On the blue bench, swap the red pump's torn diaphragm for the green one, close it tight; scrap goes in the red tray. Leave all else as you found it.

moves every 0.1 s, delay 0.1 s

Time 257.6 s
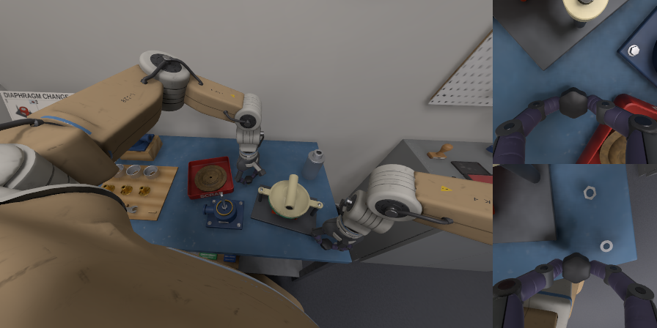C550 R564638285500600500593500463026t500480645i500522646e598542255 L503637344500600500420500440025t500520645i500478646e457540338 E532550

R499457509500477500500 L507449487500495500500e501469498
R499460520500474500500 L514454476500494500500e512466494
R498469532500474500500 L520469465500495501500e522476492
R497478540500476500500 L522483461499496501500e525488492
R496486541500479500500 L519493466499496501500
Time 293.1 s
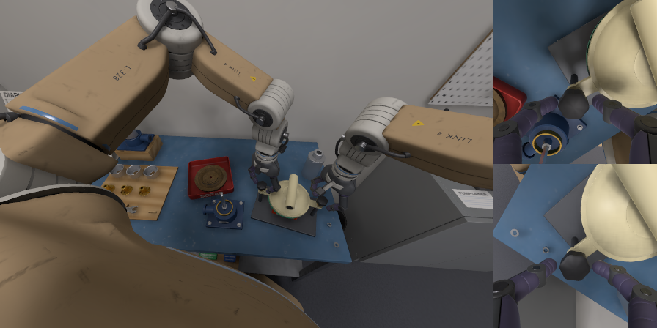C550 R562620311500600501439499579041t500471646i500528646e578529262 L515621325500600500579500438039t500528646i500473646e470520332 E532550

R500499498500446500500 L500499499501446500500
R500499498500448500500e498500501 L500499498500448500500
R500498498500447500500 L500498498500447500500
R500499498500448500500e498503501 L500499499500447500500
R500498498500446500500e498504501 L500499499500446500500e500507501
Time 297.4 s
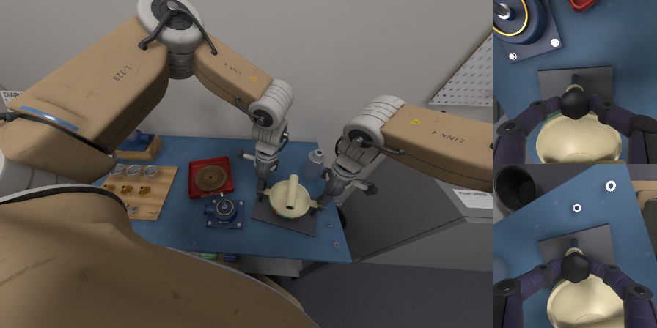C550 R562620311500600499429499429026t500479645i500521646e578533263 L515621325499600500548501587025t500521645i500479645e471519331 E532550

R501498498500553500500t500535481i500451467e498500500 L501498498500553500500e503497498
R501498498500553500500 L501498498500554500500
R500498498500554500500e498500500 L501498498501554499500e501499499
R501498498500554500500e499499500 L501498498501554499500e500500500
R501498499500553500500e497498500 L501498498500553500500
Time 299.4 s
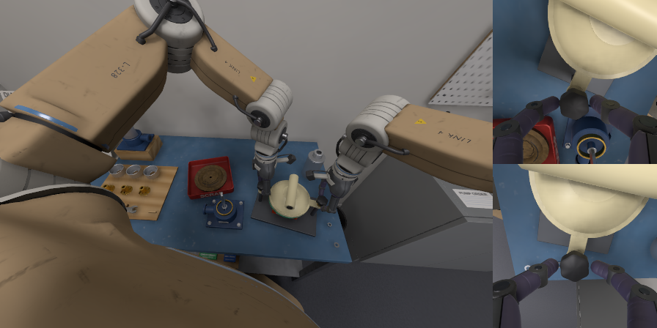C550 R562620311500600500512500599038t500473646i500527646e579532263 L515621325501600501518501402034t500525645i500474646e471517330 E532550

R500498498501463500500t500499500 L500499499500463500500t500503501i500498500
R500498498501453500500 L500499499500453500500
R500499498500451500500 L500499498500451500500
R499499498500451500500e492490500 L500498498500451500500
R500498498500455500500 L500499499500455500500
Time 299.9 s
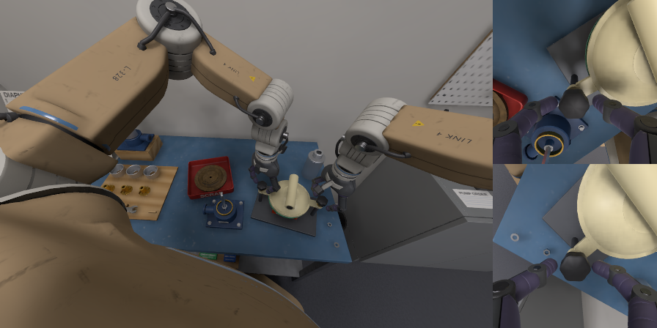C550 R562620311500600500446500584039t500472646i500528646e578530263 L515621325500600500576500435039t500528646i500473646e470520332 E532550

R500498497500471500500 L500499499500471500500
R500498498
hold
Rt500504500i500495500 Lt500495500i500504500
hold
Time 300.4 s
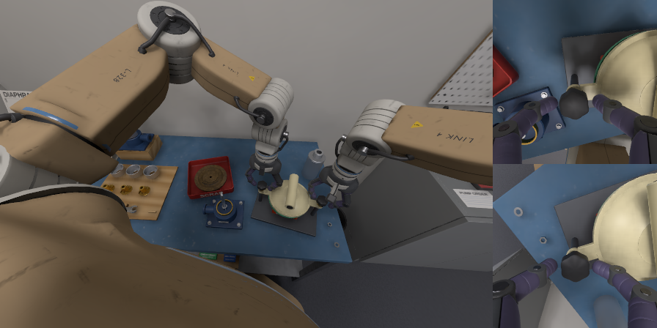C550 R562620311500600500421500561038t500473646i500527646e577526262 L515620325500600500594500465037t500527646i500473646e469523333 E532550

Rt500504500 Lt500495500i500504500
Rt500504500i500496500 Lt500495500i500504500
Rt500504500i500501500 Lt500499500i500501500
Rt500507498i500488497 Lt500485494i500523491
R500499498t500522490i500466484 Lt500470485i500543476
Rt500535481i500450467 Lt500461476i500553462
Rt500537478i500448462 Lt500462477i500552463
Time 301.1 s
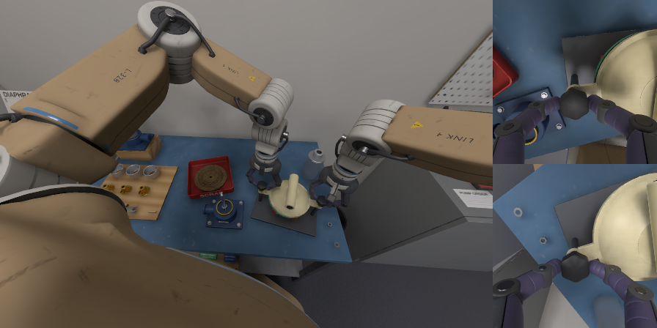C550 R562620311500600500421500561026t500479645i500521646e577526262 L515620325500600500594500465025t500520645i500478646e469523333 E532550

Rt500538478i500447462 Lt500462477
Li500552463
hold
Rt500537478
hold
hold
L499497499
hold
R499498498i500448463
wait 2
R499498499500519500500 L499497499501511500500
R499498499500535500500 L499497499501520500500
R499498498500529500500 L499497499500517500500
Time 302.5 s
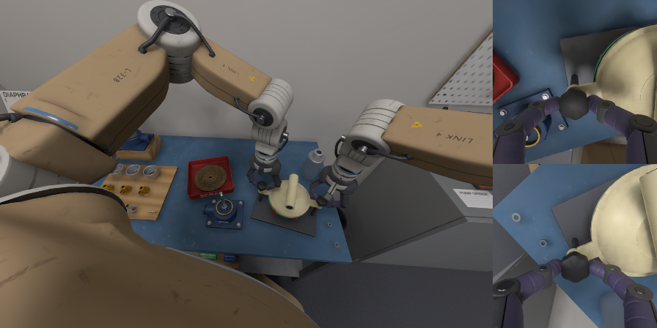C550 R561620311500600500432500574026t500479645i500521646e577527262 L515620325500600501590500456026t500520645i500478646e469522333 E532550

R499498498500512500500
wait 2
Rt500529485i500457475 Lt500470485i500543475
Rt500511497i500483495 Lt500489496i500517494
Rt500499500i500501500 Lt500501500i500499500
Rt500497500i500503500 Lt500503500i500497500
R500499498t500496500i500504500 Lt500503500i500496500
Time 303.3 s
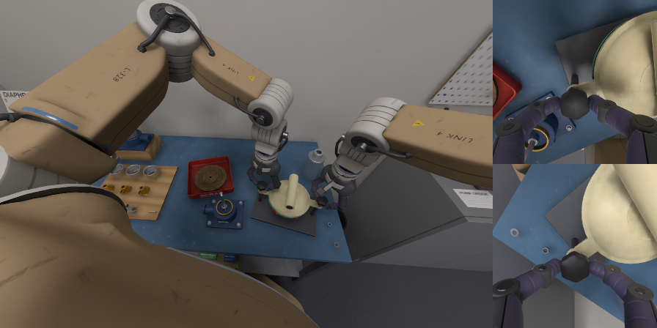C550 R561620311500600500446500584029t500477646i500522646e578528262 L514620325500600501585500448028t500523645i500477646e469522332 E532550

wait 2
Rt500499500i500502500
Rt500499500
Rt500498500
Ri500501500 Lt500502500i500499500
hold
Lt500502500
hold
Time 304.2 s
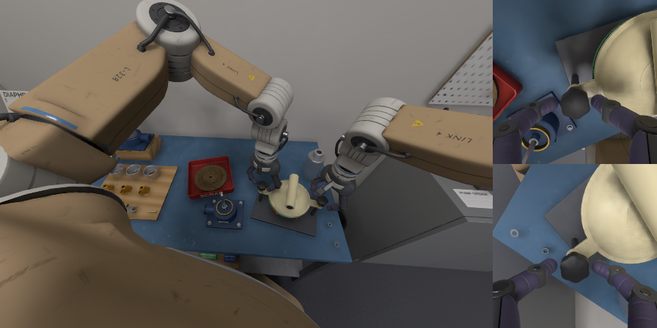C550 R562620311500600500446500584040t500472646i500528646e578528262 L515620325500600500585500447038t500527645i500473646e469522332 E532550

hold
L500499498
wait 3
R500490498 L500489498
R501481498501500500500t500498500i500502500 L500479500501500500500t500503501i500497501
R504476497504500499500 L495474505505500497500
R510480494507500498500t500496500i500504500 L488478512509500495500t500506500i500494500e480482502
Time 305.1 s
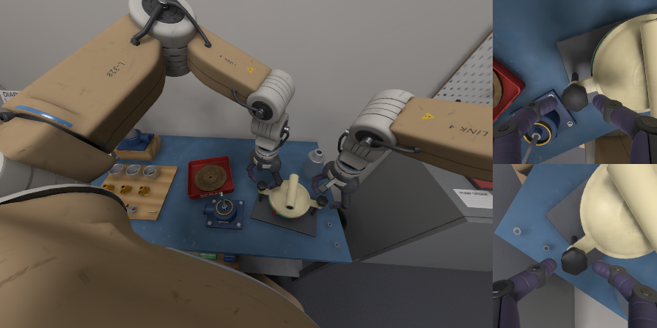C550 R562615311500600501446499584042t500471646i500528646e579526262 L514615326501600502585500447041t500529646i500471647e468519332 E532550

R522493491510500497500 L479486525512500492500t500504500e468487506
R534507489512500496500t500496500i500505500 L472494536514500491500t500504500i500495500
R543516487514500496500 L468498541515500491500t500504500i500496500
R545516486515500496500t500496500i500505500 L469499538514500492500t500504500i500495500
R545516485515500496500 L474499531512500493500t500503500
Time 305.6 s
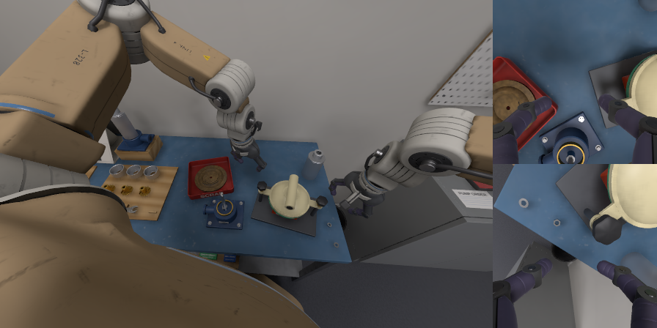C550 R577617307506597522446485583052t500466646i500534646e597523254 L502611343515596524585500447055t500536646i500465647e450515335 E532550

R540514486514500496500t500496500i500503500 L482498521509500495500i500498500
R532511489511501496500i500502500 L490498511505500497500
R523507491508501497500
R512503495
hold
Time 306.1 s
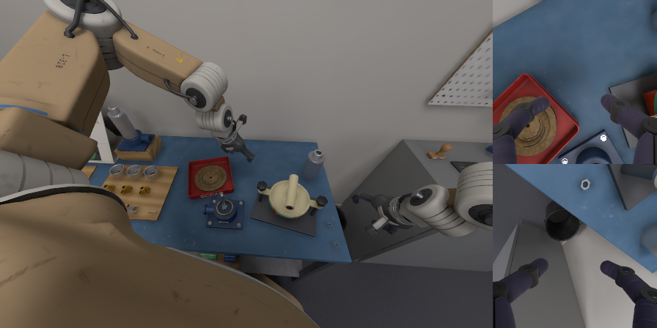C550 R594623303512591541445472579060t500461646i500537646e616529240 L496611351522592534585500447059t500538646i500462646e436518337 E532550

R500499499
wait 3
R500499499
R500500500
hold
hold
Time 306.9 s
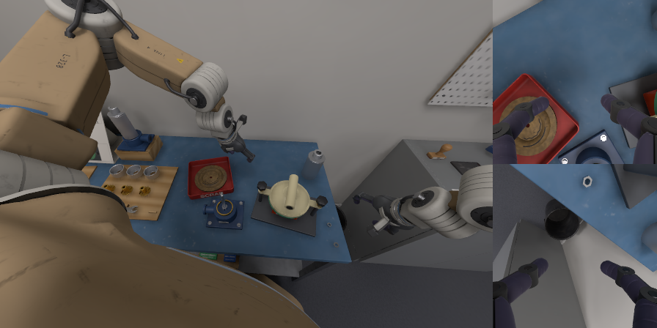C550 R595623303513591540445473579060t500461646i500537646e616529240 L496611351521592534585500447059t500538646i500462646e436518336 E532550

hold
hold
hold
hold
hold
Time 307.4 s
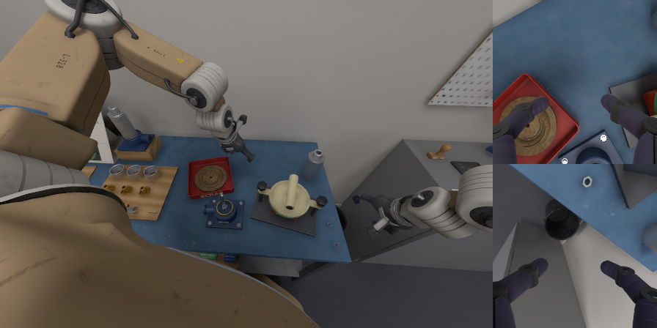C550 R595624303513591540445473579060t500461646i500537646e616530240 L496611351521592534585500447059t500538646i500462646e436518336 E532550

hold
hold
hold
hold
hold
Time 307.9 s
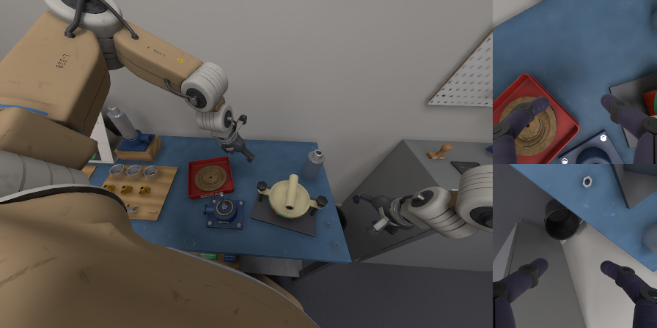C550 R595624303513591540445473579060t500461646i500537646e616530240 L496611351521592534585500447059t500538646i500462646e436518336 E532550

done
